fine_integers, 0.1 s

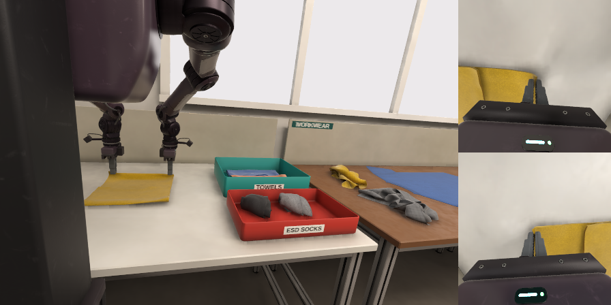R 609 -131 857, 4 0 -100, -100 1 -4, 3. L 613 113 859, 4 1 -100, 100 -1 4, 4. Base. Camera -341 -193 1191, 95 -21 -23, -20 -98 7
60871,-13108,85657,-21848,22158,-478,299,61284,11287,85866,22138,21931,529,402,0,0,0

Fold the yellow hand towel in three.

59775,-13064,88063,-21655,21962,-830,0,60123,11395,88172,21930,21729,823,0,-8,-1,1
